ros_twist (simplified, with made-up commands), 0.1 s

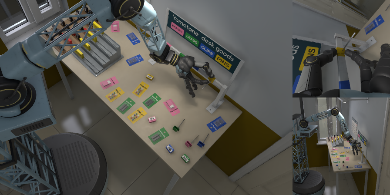R 912 -81 1034, 69 -66 -30, -40 0 -92, 23, tips 0 -25 176, 30 118 162, 0 21 177, -30 115 165. Base. Camera 303 -620 2087, 23 45 -86, 92 -39 4

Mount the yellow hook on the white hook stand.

twist: {linear: {x: 0.000, y: 0.000, z: 0.000}, angular: {x: 0.00, y: 0.00, z: 0.00}}
gripper: {position: 0.029}
thumb: {thumb_x: 0.000, thumb_y: 0.000, thumb_z: 0.000}
index: {index_x: 0.000, index_y: 0.000, index_z: 0.000}
middle: {middle_x: 0.000, middle_y: 0.000, middle_z: 0.000}
ring: {ring_x: 0.000, ring_y: 0.000, ring_z: 0.000}
cmd_vel: {linear: {x: 0.000, y: 0.000}, angular: {z: 0.00}}
